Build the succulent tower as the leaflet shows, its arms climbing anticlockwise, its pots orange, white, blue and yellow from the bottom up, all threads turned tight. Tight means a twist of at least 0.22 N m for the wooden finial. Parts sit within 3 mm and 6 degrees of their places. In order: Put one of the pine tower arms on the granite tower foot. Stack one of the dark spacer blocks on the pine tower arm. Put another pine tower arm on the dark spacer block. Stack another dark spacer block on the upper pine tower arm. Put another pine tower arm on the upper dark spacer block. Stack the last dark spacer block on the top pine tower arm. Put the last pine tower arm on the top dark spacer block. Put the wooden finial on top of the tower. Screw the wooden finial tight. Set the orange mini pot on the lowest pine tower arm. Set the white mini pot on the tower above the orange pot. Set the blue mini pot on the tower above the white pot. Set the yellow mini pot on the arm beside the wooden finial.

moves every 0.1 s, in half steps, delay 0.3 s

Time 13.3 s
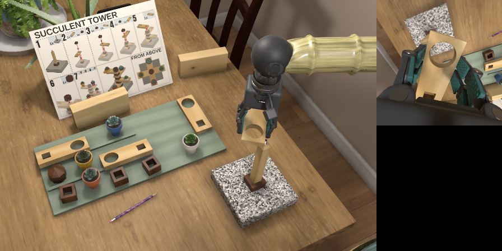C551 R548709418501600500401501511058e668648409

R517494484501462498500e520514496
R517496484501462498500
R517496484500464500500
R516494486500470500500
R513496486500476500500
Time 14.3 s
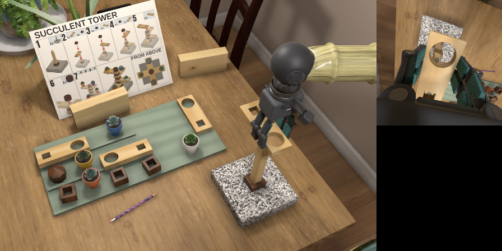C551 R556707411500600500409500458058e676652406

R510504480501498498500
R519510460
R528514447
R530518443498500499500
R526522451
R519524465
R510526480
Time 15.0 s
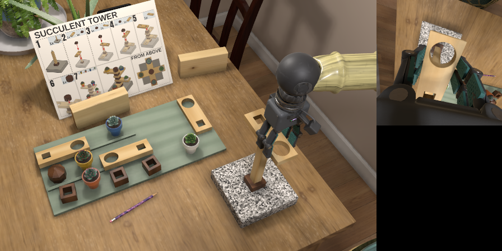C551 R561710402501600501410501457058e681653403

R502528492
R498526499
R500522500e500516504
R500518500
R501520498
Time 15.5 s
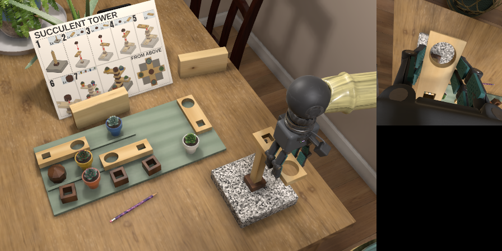C551 R565717395501600499410501457058e684656403

R499530497
R502542496
R504558497
R504570495
R504586495
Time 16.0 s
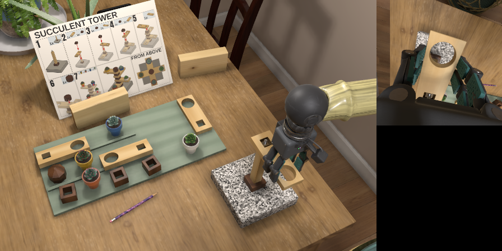C551 R564723396500600501410501457058e684660404

R504596497e494544513
R504596497496498500500
R504590497
R505600494495500497490
R499504506500500500490
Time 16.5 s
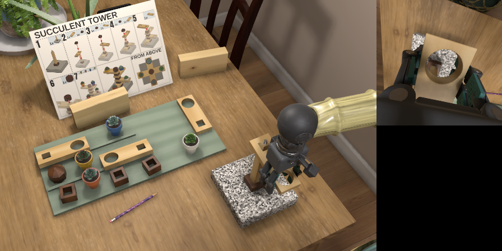C551 R564741396501600500410501457054e682666406

R499492506498500499490
R499508506500500500490
R500510504496500498490
R501508503496500498490
R501508503496500498490
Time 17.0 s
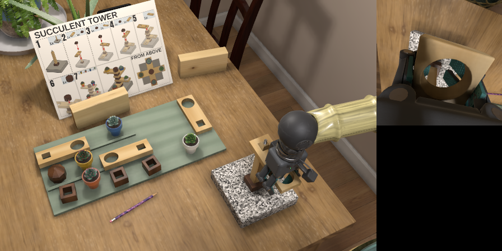C551 R564742396499600503410500457055e682666406

R499506502
R499504502
R500502500
hold
R500500500500500500500
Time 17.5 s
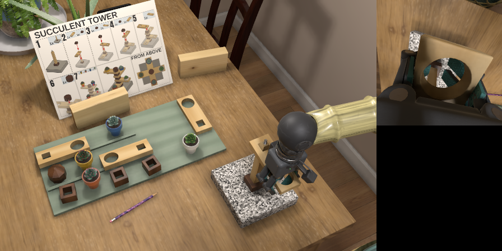C551 R564742396499600503410500457051e682666406

hold
hold
hold
hold
R500500500500500500500
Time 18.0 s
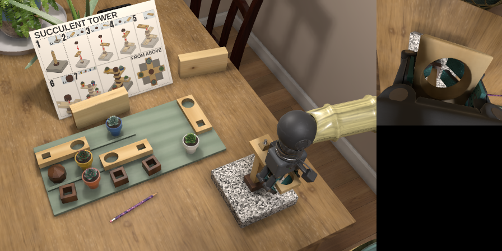C551 R564742396499600502410500457050e682666406

hold
hold
hold
R500500500502500501522
hold
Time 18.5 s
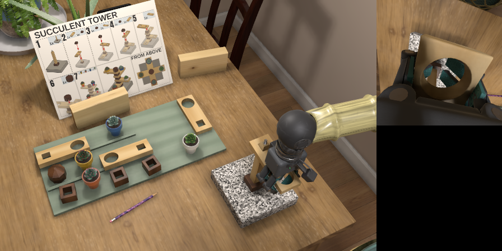C551 R564741396500600501410500457049e682666406

hold
R498500499
R498496499
R498482499
R501470498502500501497
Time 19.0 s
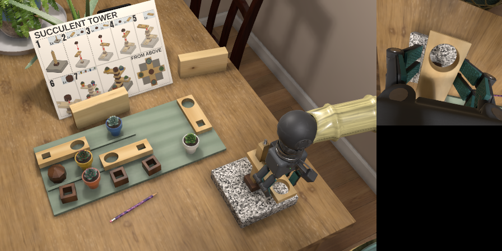C551 R564741396499600502410500457081e682666406

R502462496
R500456496502500501500
R499454497504500502500
R500458496502500501497
R502466496502500501500
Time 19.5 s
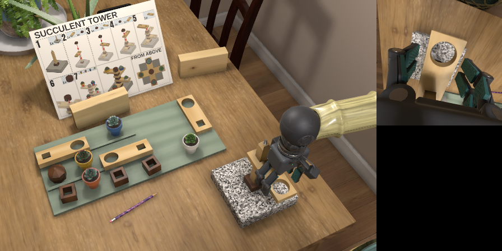C551 R564734396499600503410500457081e684662404

R501476498
R498488499
hold
hold
hold
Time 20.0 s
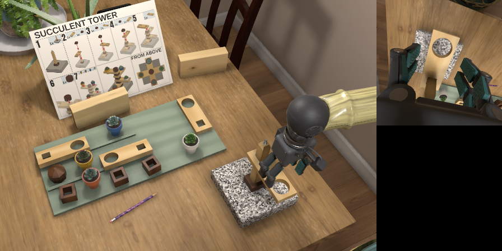C551 R564725395498600505410500457078e685659403

R500516500
R499532502498500499500
R496542503498502499500e493522510
R496544503499502497500
R500538500
